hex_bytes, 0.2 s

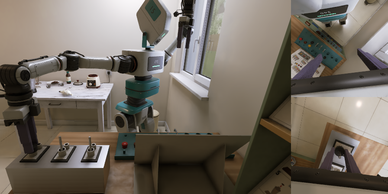R -395 364 452, 0 100 0, -29 0 96, 35. L 246 -7 1023, 0 100 0, 59 0 81, 128. Base. Camera 539, 2 33 94, 100 -5 0

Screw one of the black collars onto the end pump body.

7F58018017FA7FDCE1CE0800800800800800800000800800800
